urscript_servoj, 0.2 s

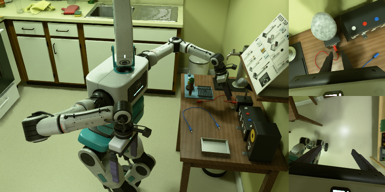R joints 18 110 6 118 120 -102 29, 297 -403 233, 0 0 -100, 0 -100 0, 128. L joints 101 77 -101 97 81 -66 27, 539 469 87, 43 4 -90, 9 -100 -1, 32. Torso joints 285. Base. Camera 658 -996 1035, -35 74 -57, 90 44 1
servoj([0.3200, 1.9285, 0.1103, 2.0643, 2.0922, -1.7763, 0.5090]) # right
rq_move(0) # right
servoj([1.7571, 1.3440, -1.7561, 1.6886, 1.4080, -1.1602, 0.4719]) # left
rq_move(190) # left
set_torso([0.285])
set_base([0.000, 0.000, 0.0000])

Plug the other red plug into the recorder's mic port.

servoj([1.7593, 1.3044, -1.7254, 1.5587, 1.5859, -1.2583, 0.1004]) # left
set_base([0.000, 0.000, 0.0001])
